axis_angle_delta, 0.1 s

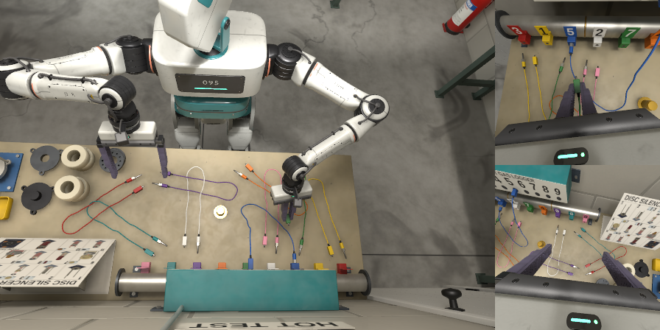R 415 -196 378, 44 1 -90, 2 -100 0, 128. L 505 277 138, 42 8 -90, 18 -98 -1, 15. Base. Camera 671 28 1214, -32 9 -94, 2 100 9

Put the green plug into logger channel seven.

right position: 0.0 0.0 -0.1
left position: -0.2 -5.3 1.6; rotation: 0.00 0.00 -1.00 2.5; gripper: 0.0
base: 0.0 0.0 0.0
